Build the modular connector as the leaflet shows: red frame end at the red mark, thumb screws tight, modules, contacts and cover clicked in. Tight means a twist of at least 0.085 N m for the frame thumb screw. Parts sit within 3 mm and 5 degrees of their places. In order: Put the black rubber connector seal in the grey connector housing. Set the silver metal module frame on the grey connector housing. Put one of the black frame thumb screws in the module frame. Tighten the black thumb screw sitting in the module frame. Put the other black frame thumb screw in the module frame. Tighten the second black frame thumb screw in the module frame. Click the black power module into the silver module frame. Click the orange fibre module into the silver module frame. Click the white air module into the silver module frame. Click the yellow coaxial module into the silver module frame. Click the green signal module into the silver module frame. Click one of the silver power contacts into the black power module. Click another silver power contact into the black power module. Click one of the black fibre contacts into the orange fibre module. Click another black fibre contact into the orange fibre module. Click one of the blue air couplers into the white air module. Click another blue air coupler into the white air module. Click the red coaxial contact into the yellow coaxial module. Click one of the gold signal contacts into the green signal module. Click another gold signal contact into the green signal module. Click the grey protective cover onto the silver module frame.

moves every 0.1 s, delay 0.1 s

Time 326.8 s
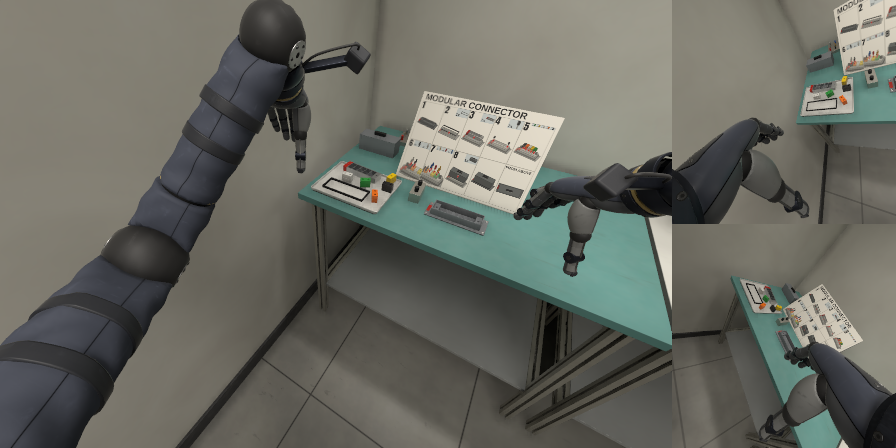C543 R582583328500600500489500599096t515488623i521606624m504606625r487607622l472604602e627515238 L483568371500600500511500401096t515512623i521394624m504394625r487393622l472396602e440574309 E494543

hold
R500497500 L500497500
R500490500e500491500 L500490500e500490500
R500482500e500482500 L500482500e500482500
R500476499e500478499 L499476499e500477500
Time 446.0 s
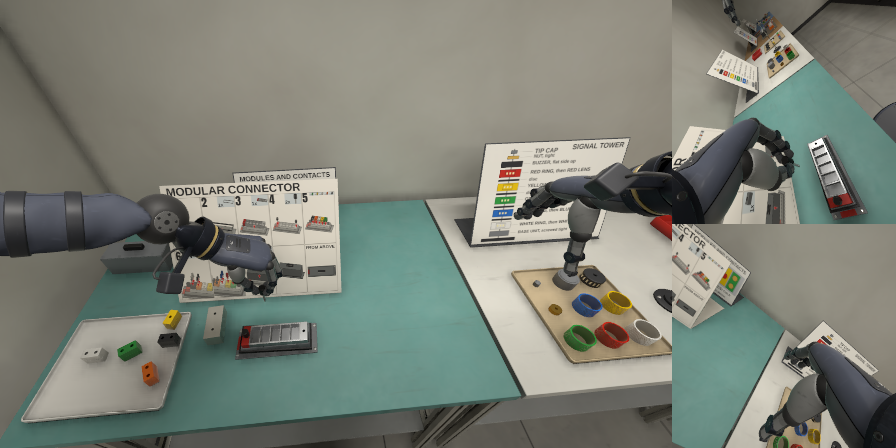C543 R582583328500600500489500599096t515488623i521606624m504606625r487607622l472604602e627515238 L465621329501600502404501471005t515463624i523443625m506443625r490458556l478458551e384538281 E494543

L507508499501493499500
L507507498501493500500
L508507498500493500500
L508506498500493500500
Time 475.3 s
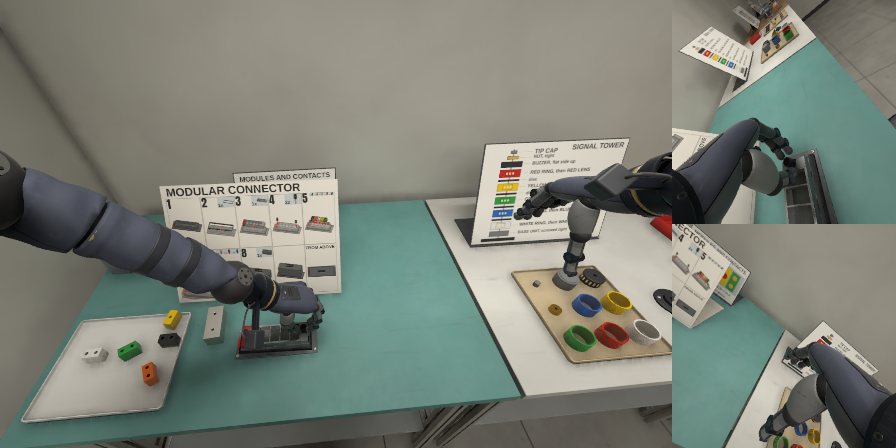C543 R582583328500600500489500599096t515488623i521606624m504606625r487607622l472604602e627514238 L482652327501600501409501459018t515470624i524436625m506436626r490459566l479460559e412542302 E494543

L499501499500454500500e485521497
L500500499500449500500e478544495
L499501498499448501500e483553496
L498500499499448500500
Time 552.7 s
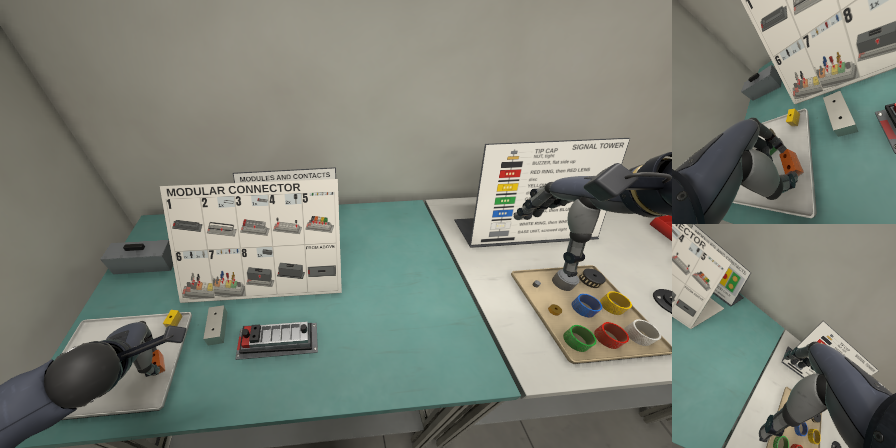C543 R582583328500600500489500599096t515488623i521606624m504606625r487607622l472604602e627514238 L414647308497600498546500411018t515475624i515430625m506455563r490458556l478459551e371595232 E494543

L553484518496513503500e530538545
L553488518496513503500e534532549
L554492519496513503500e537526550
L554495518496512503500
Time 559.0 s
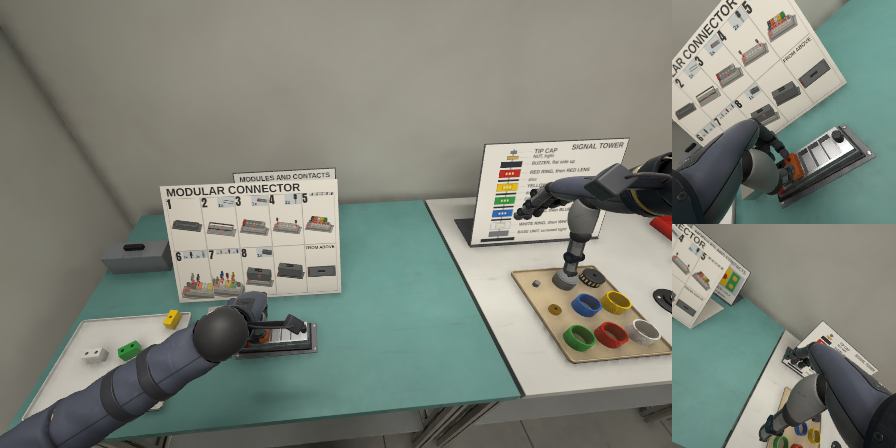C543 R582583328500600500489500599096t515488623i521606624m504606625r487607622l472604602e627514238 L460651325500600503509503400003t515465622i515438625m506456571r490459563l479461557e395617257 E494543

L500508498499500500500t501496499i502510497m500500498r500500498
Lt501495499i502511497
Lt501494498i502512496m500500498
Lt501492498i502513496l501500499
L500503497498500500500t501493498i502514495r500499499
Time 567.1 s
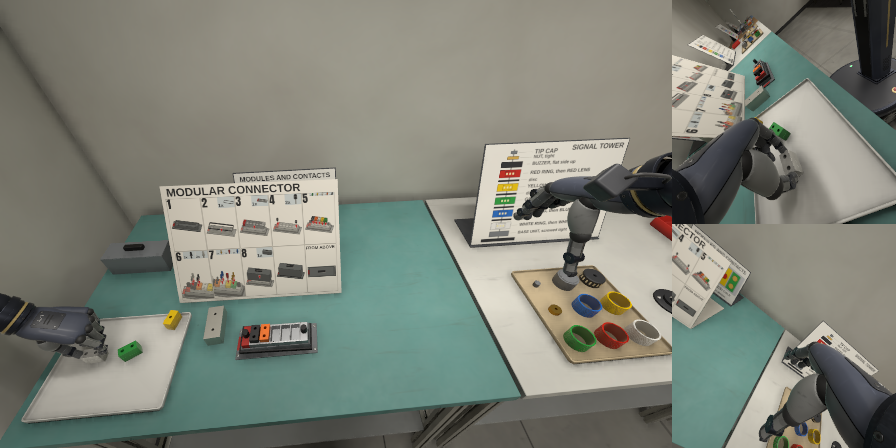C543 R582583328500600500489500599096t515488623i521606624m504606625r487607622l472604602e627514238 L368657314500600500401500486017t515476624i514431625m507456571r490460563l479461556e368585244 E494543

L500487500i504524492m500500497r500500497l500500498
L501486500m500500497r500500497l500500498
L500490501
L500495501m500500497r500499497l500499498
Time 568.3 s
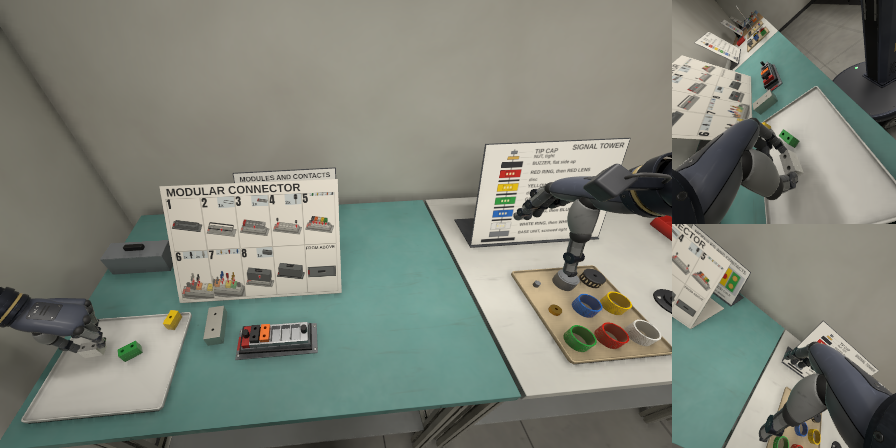C543 R582583328500600500489500599096t515488623i521606624m504606625r487607622l472604602e627514237 L374649315498600499403498476018t515476624i514431625m507455563r490458556l478458551e366580239 E494543

L547483504499479502500
L550484505500478502500
L550487506500478503500
L550490506499478503500
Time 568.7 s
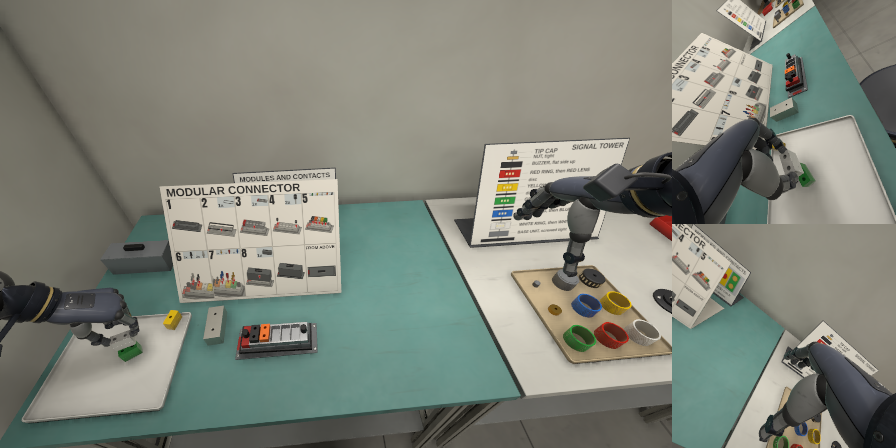C543 R582583328500600500489500599096t515488623i521606624m504606625r487607622l472604602e627514238 L395643317494600497415493447018t515476624i515431625m507455563r490458556l478458551e364574233 E494543

L551493506499477503500
L552496506500477503500
L552497505501478503500
L552498506501478503500e509522523
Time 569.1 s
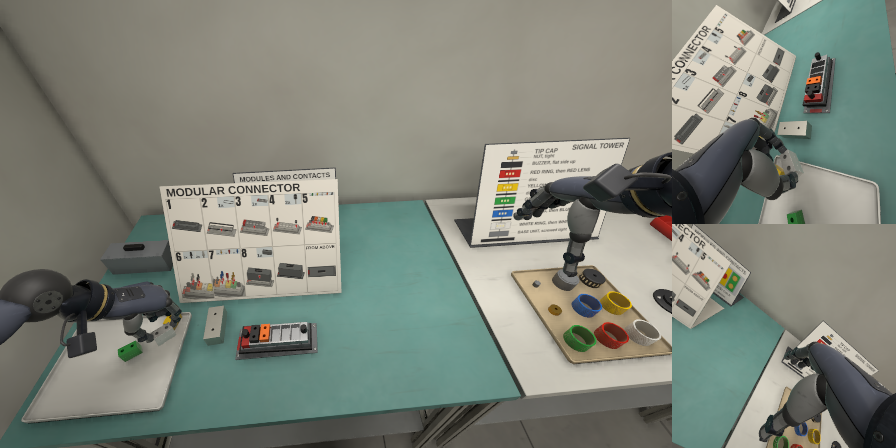C543 R582583328500600500489500599096t515488623i521606624m504606625r487607622l472604602e627514238 L417641319491599494437489423018t515476624i515431625m507455563r490458556l478458551e365578237 E494543

L551500506500477503500
L551500507501477504500
L551500507501477504500
L551500507502478504500
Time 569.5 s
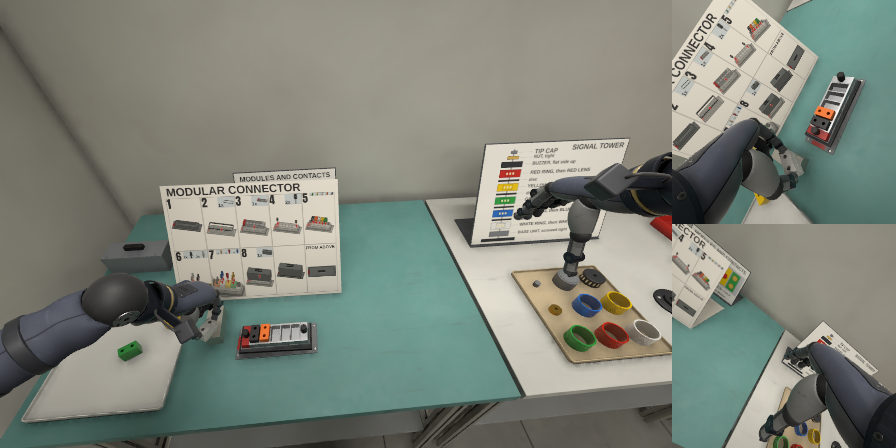C543 R582583328500600500489500599096t515488623i521606624m504606625r487607622l472604602e627514238 L439641322488599491467488407018t515476624i515431625m507455563r490458556l478458551e374593252 E494543

L552500506502478505500
L552500506501478505500
L549501506501479505500
L538505504501484504500
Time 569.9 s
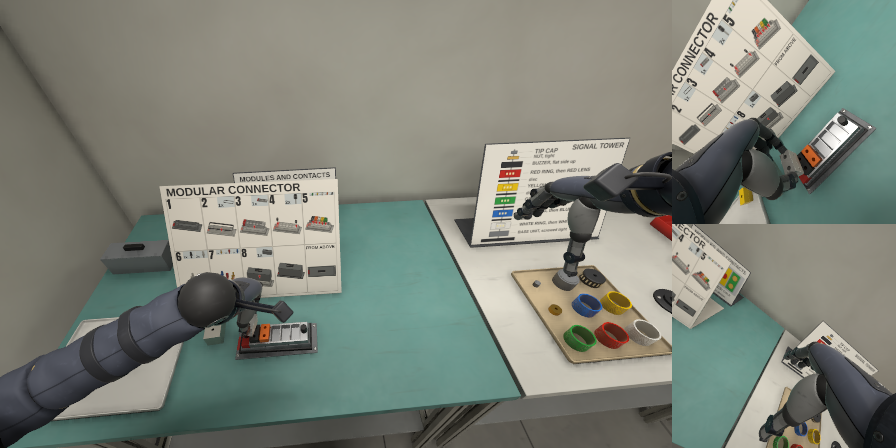C543 R582583328500600500489500599096t515488623i521606624m504606625r487607622l472604602e627514238 L460641325485598489499489401018t515476624i515431625m507455563r490458556l478458551e396609271 E494543

L524509502501490503500
L512508501500494502500
L505504500
hold
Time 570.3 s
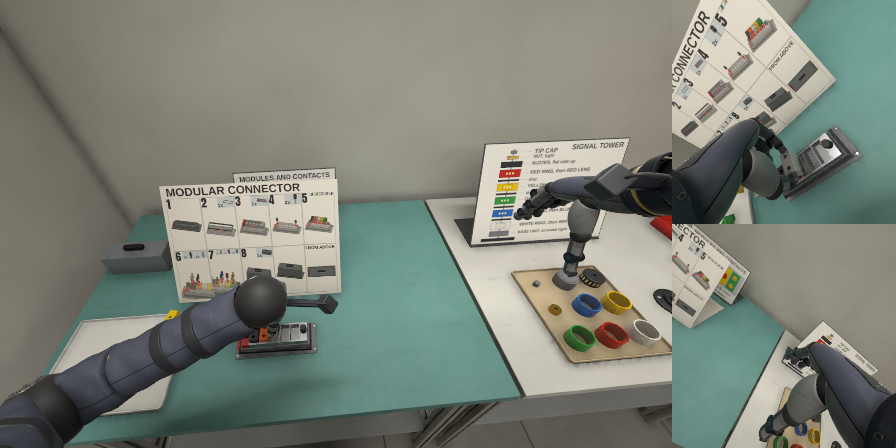C543 R582583328500600500489500599096t515488623i521606624m504606625r487607622l472604602e627514238 L468644326484598488510489401018t515476624i515431625m507455563r490458556l478458551e406613275 E494543

hold
hold
L500505500501500500500
L499509500
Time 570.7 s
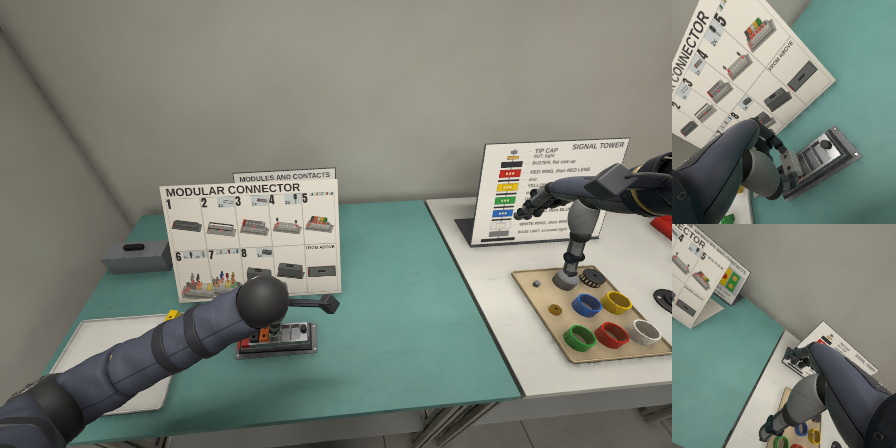C543 R582583328500600500489500599096t515488623i521606624m504606625r487607622l472604602e627514238 L468644326484598488510490401018t515476624i515431625m507455563r490458556l478458551e406613275 E494543

L498509500e497500498
L498508499e497499499
L499506500
L500505500
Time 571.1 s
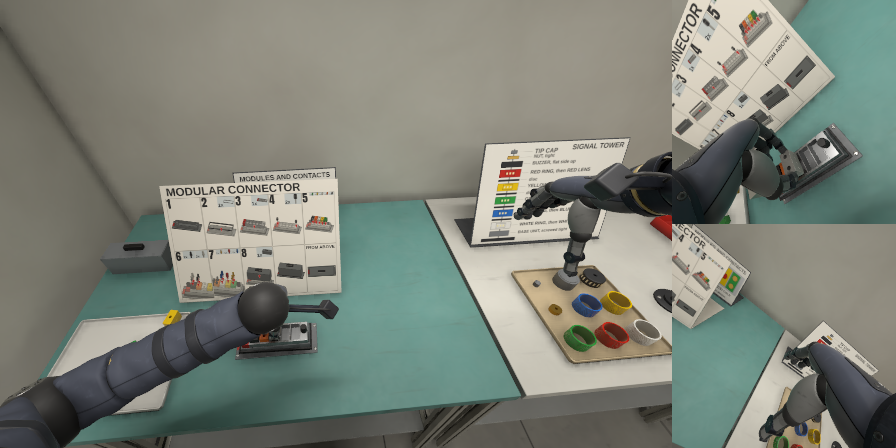C543 R582582328500600500489500599096t515488623i521606624m504606625r487607622l472604602e627514237 L467648326484598489510490401018t515476624i515431625m507455563r490458556l478458551e405613274 E494543

L500503501
L500501501501500500500t501476493r500499499
L500500499505501500500
L500501497509501501500
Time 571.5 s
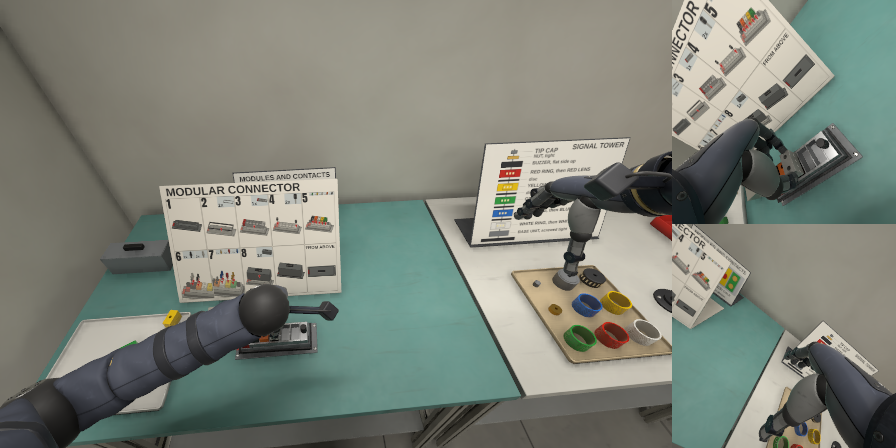C543 R582582328500600500489500599096t515488623i521606624m504606625r487607622l472604602e627514237 L467649326483598492509493401018t515476624i515431625m507455563r490457556l478458550e404614273 E494543

L501501497507501501500
L502500499503501499500
L500500500501500495500
L497501500501500491500
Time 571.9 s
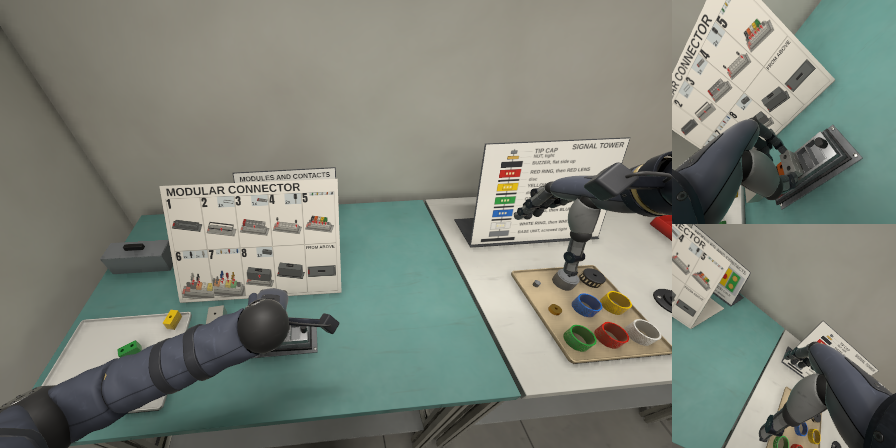C543 R582583328500600500489500599096t515488623i521606624m504606625r487607622l472604602e627514237 L468649325486599498508500400018t514476624i515431625m507455563r490457555l478458550e402614271 E494543

L494501499501500489500
L494501499501500489500
L496502500500500493500
L499503500500500497500
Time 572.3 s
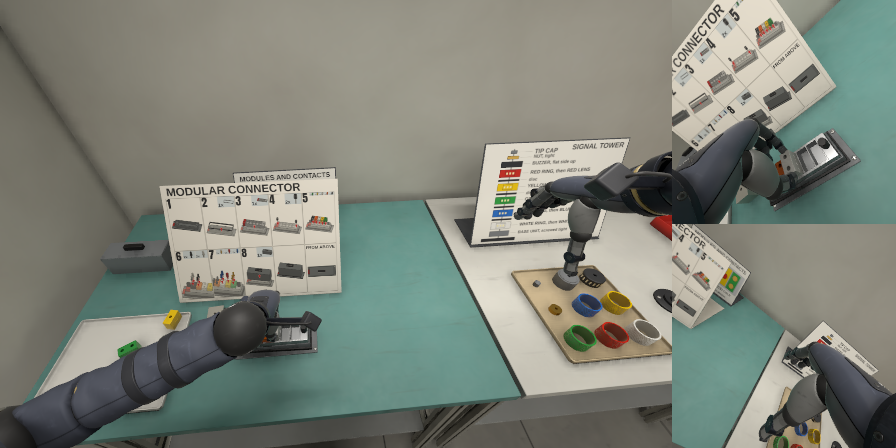C543 R582582328500600500489500599096t515488623i521606624m504606625r487607622l472604602e627514238 L466650325500600499508499400018t514476624i515431625m507455563r490457555l478458550e397614265 E494543

L500503500
hold
hold
hold
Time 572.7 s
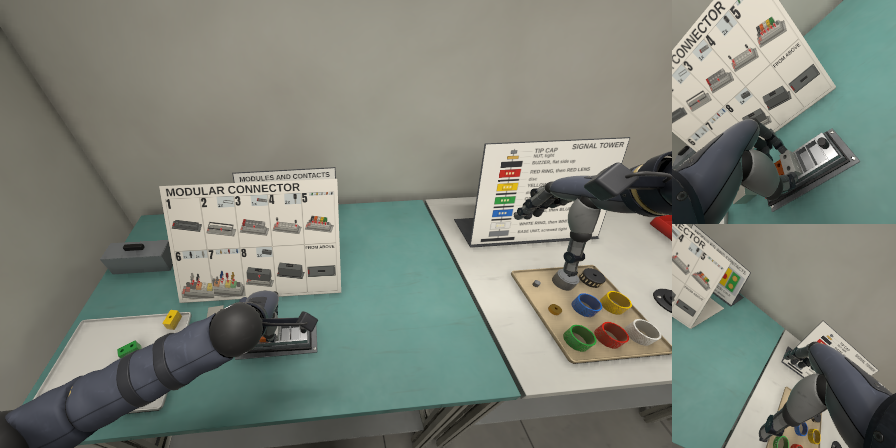C543 R582582328500600500489500599096t515488623i521606624m504606625r487607622l472604602e627514238 L466650325500600500508500400018t514476624i515431625m507455563r490457555l478458550e396614264 E494543

L500503500
L500505500
L500506500
L500507500
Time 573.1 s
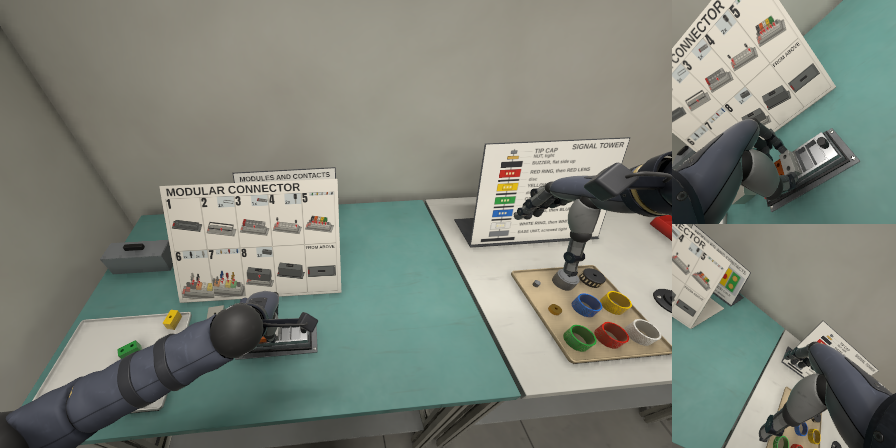C543 R582582328500600500489500599096t515488623i521606624m504606625r487607622l472604602e627514238 L466651325500600500508500400018t514476624i515431625m507455563r490457555l478458550e396614264 E494543

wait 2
L500503500
hold
Lt502481495i503517495
Lt500494499i501506499
L500501500t500501500i500499500
L499495499t500502500i500498500
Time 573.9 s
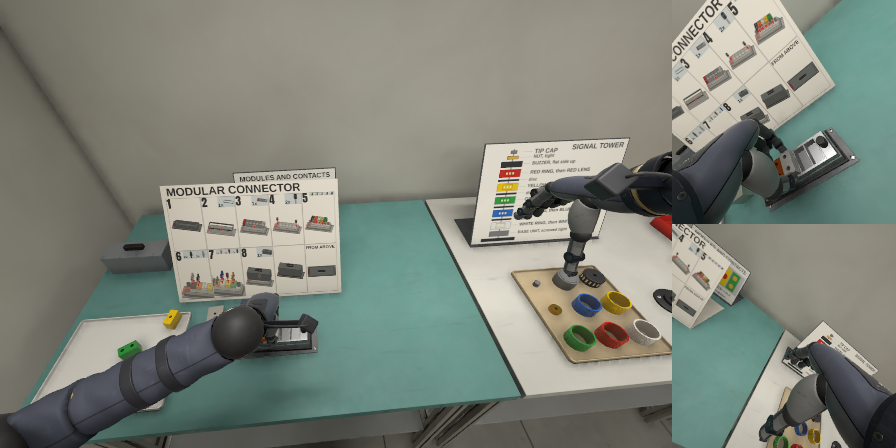C543 R582582328500600500489500599096t515488623i521606624m504606625r487607622l472604602e627514238 L466652325500600500508500400020t514477624i515430625m507455563r490457555l478458550e396614264 E494543

L499489499t500503500i500497500
L499490500t500504500i500497500
Lt500504500i500496500m500501505r500502504l500502504
Lm500502507r500501503l500501503
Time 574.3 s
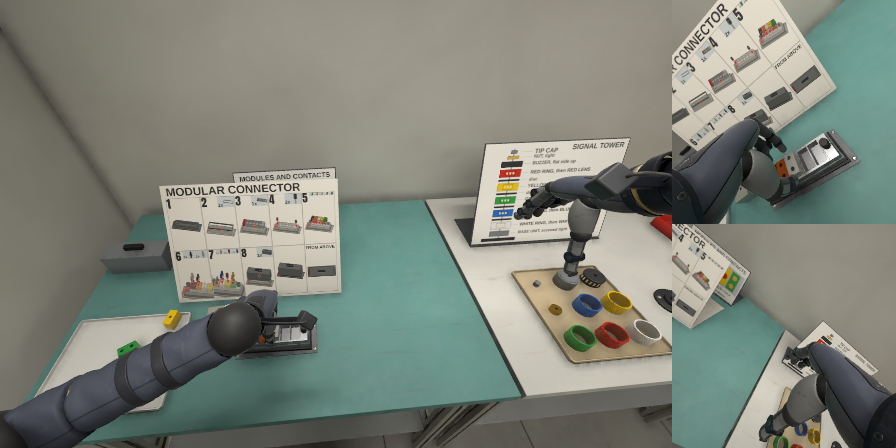C543 R582582328500600500489500599096t515488623i521606624m504606625r487607622l472604602e627514238 L466649325500600500508499400026t514481624i514426625m507456564r490458557l478459551e396614264 E494543

Lt501501500m499501507r500502506l501502505
L500500500t501495500i501504500m499500507r500501508l501501506
Lt501487500i501512500
Lt500488500
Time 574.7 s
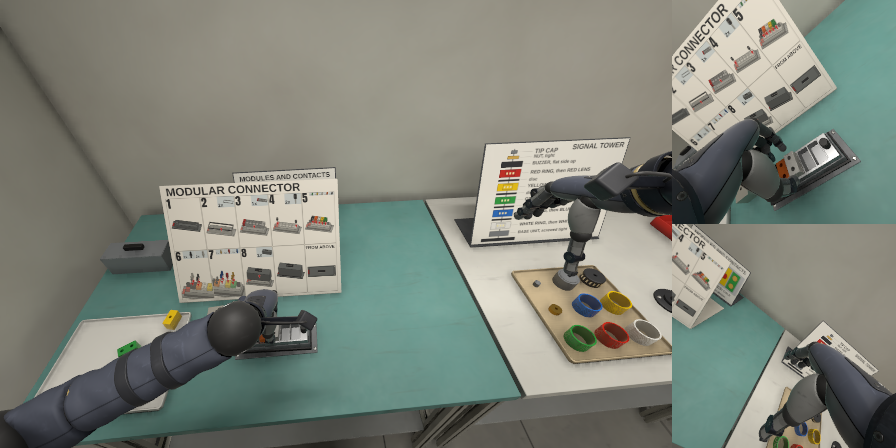C543 R582582328500600500489500599096t515488623i521606624m504606625r487607622l472604602e627514237 L466649325500600499508499400019t515477624i515429625m506457574r490460565l479461559e396614264 E494543

L500501500t500498500i500503500
L500502500t501489497i501511497m500500499r500500499l500500499
L500503500t500498500i500503500m500499500r500500499l500500501
L500504500501500500500t499501501i499498501r500501500
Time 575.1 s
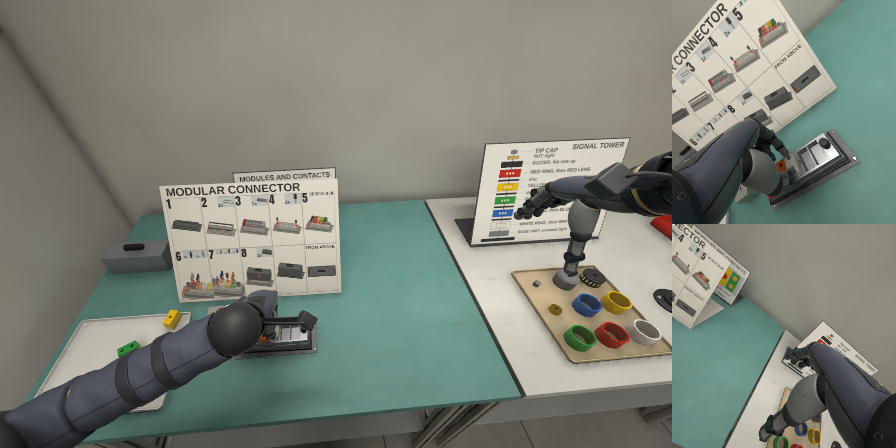C543 R582582328500600500489500599096t515488623i521606624m504606625r487607622l472604602e627514238 L466649325500600500508500400009t515470624i515436625m506457574r490460565l478461559e396614264 E494543

L500506499t500495499i500505499m500500499r500500499l501500500
L500508499t501492498i501507498m500500498l501500498e499499499
L499510499500500501500t501492498i501509498m500500497r500499498
L499512499501500501500t502491497i502510497r500499498l500500498
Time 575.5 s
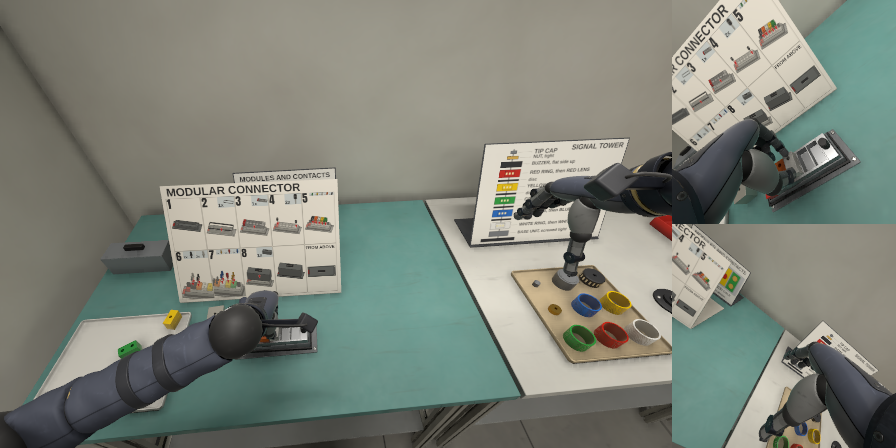C543 R582583328500600500489500599096t515488623i521606624m504606625r487607622l472604602e627514238 L466650325500600502508502400009t514470624i515436625m506456572r490460564l479461558e396614264 E494543

Lt502489497i502511497m500500498r500499498l500500498
Lt502488497i502512497m500500498r500500498
Lt502487497i502513496
Lt502485496i502514495m500500498r500500499l500500499
Lt502484496i502515495
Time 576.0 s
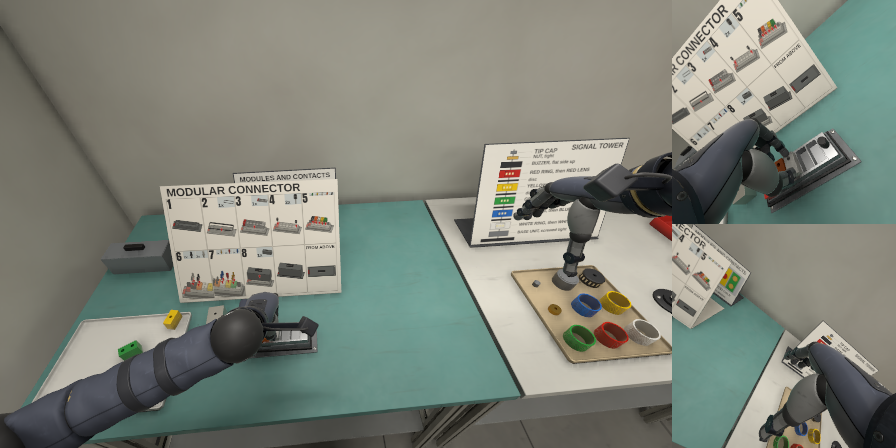C543 R582583328500600500489500599096t515488623i521606624m504606625r487607622l472604602e627514238 L466651325499600503508503400009t515470624i516436625m506456570r490459562l479461556e396614264 E494543

L500503500498500500500t502483495i502516494r500499499l500499499
L500499500497500500500t502482495i502518494m500500499r500499499
L499496500
L499493499t502480493i503520493m500500499r500500499l501500499
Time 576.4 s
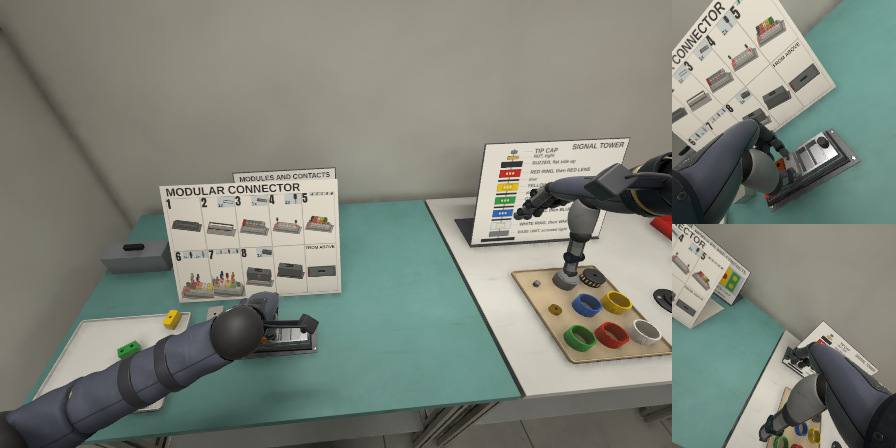C543 R582583328500600500489500599096t515488623i521606624m504606625r487607622l472604602e627514237 L466650324500600500508500400009t514470624i515436625m506456568r490458561l478460555e396614264 E494543

L499492499t503479493i504521493m500500499r500500498
Lt502488495i502510496m500500498l500500498
Lt502488496i502511496m500500498r500499498l500499498
Lt500509503i498490503m500501507r500501506l500501506
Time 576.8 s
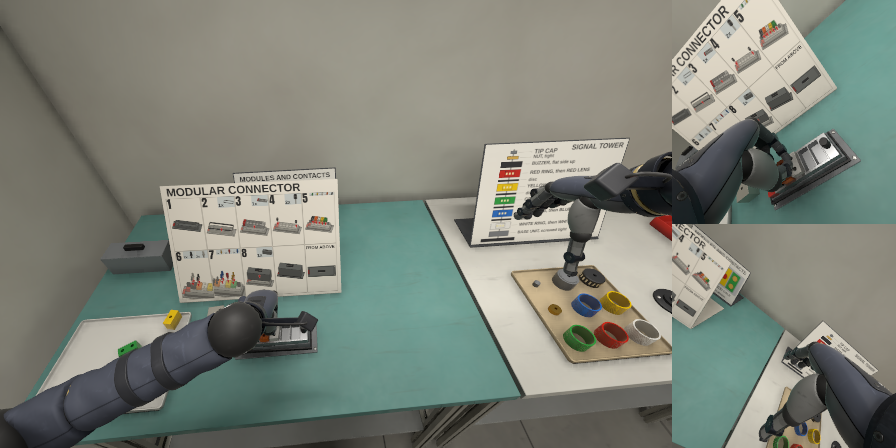C543 R582583328500600500489500599096t515488623i521606624m504606625r487607622l472604602e627514238 L466649325500600500508500400000t516458621i518448622m506456566r490458559l478459553e396613265 E494543

Li498490503
Lt499509502l500501505
Lt499504501r500500502
L500501500
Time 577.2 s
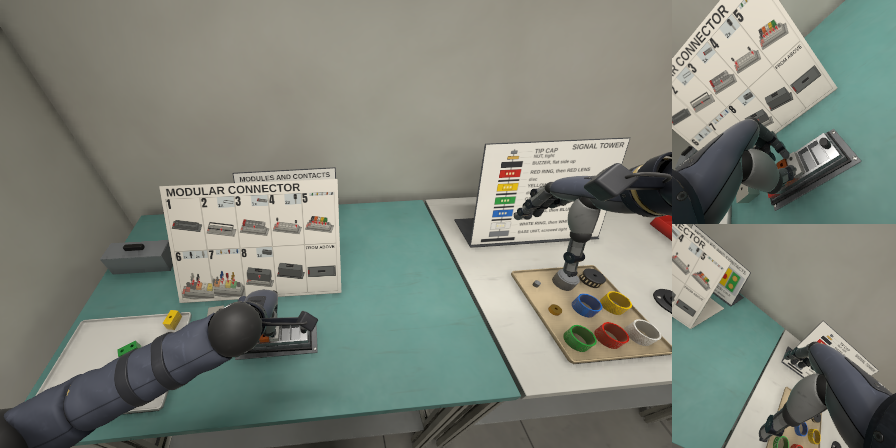C543 R582583328500600500489500599096t515488623i521606624m504606625r487607622l472604602e627514238 L466649325500600500508500400005t515467624i516439625m506457574r490460565l478461559e396613265 E494543

L500502500m500500501
L500503500
L500504500
L500505499
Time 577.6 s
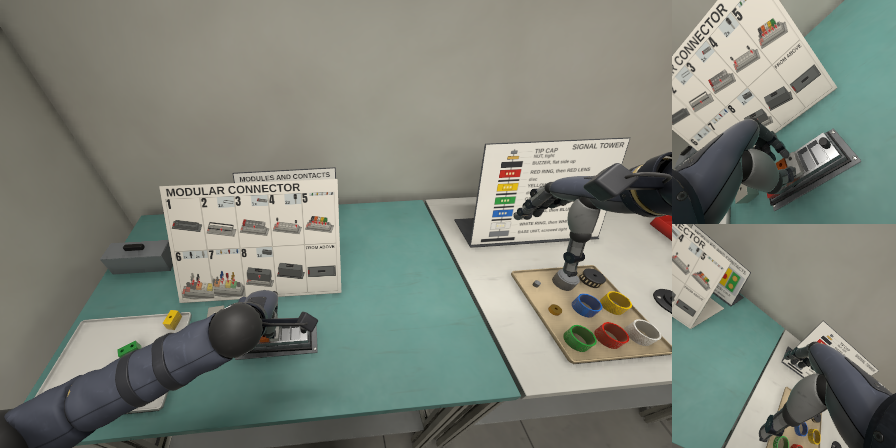C543 R582583328500600500489500599096t515488623i521606624m504606625r487607622l472604602e627514238 L466650325499600500508500400005t515468624i516439625m506457574r490460566l479461559e396614264 E494543

L500506499501500500500
L500507500
L500510499501500500500
hold
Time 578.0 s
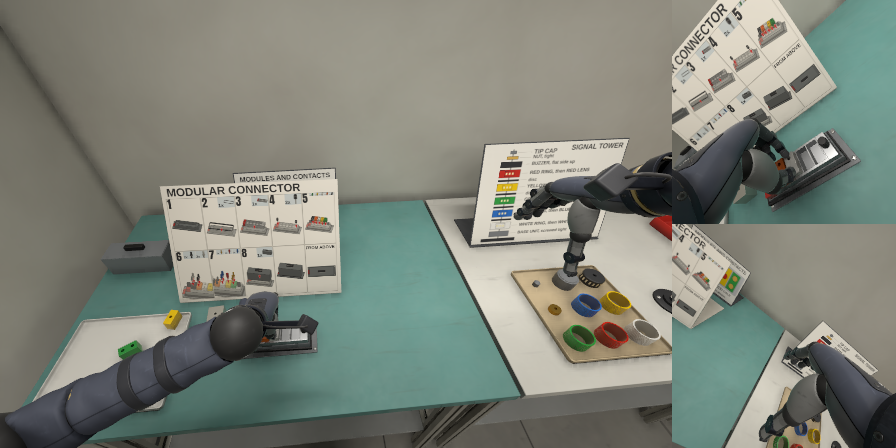C543 R582583328500600500489500599096t515488623i521606624m504606625r487607622l472604602e627514238 L466651325500600502508502400005t514468624i516439625m506457574r490460566l479461559e396614264 E494543

Lt501499500
hold
hold
L499505500498500500500t502499501i500500501
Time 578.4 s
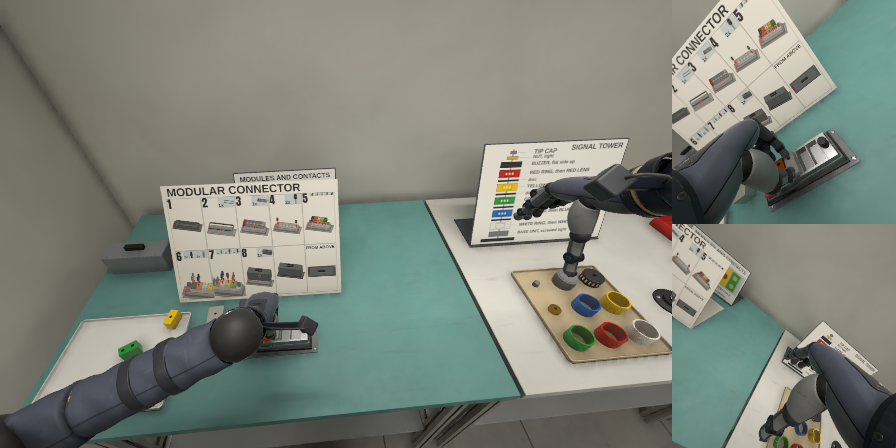C543 R582583328500600500489500599096t515488623i521606624m504606625r487607622l472604602e627514238 L466650325500600502508502400005t514468624i515438625m506457574r490460566l479461559e396614264 E494543

L499501501
L500497501498500500500
L500495500
L500495500
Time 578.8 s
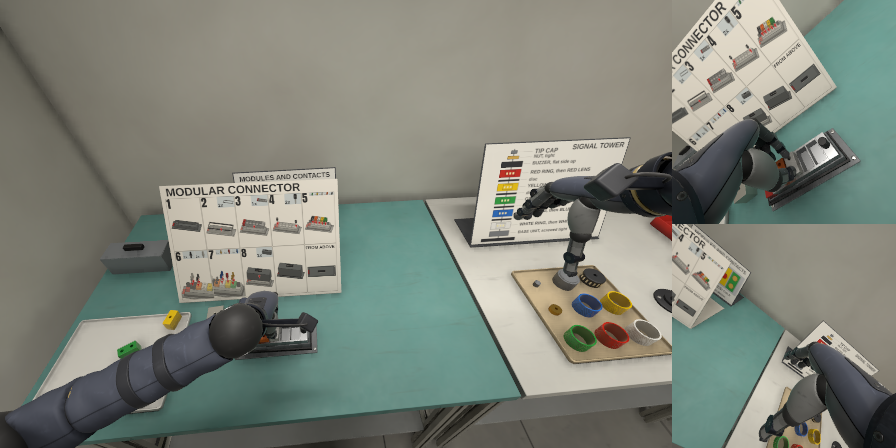C543 R582583328500600500489500599096t515488623i521606624m504606625r487607622l472604602e627514237 L466649325500600500508500400005t516467625i516438626m506457574r490460566l479461559e396614264 E494543

L500497499t500501499
Lt499501499i500500499
hold
hold
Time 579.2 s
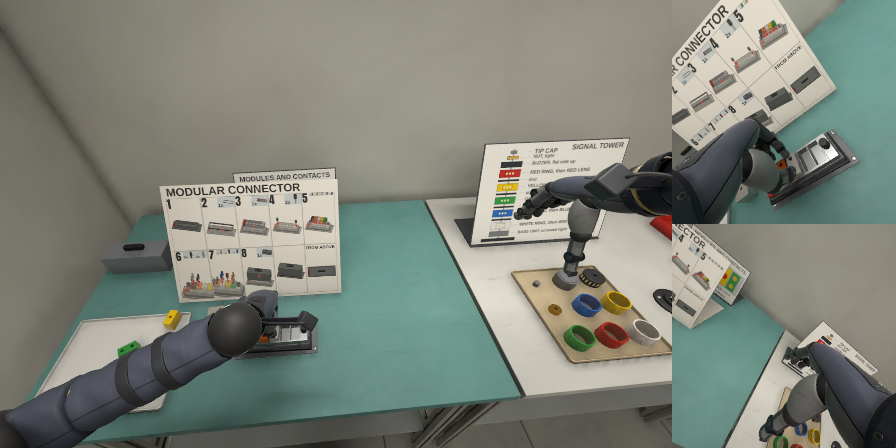C543 R582583328500600500489500599096t515488623i521606624m504606625r487607622l472604602e627514238 L466649325500600500508500400005t515468624i516439625m506457575r490460566l479461559e396614264 E494543

hold
L487492502500501500500t500505500i499495500
L473485505500503500500t500513500i499486500
L460486507500504500500t500514500i499485500e466474487
